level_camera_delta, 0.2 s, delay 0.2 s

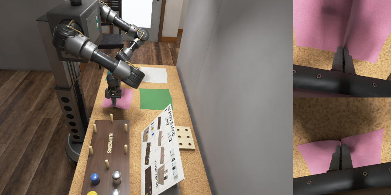R -178 908 977, 1 100 0, -100 1 4, 2. L -170 908 1180, 0 100 0, -100 0 4, 2. Base. Camera 934, 4 65 76, 100 -6 0

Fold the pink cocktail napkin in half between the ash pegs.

R500468500500500500499 L500468500500500500498 B500500500
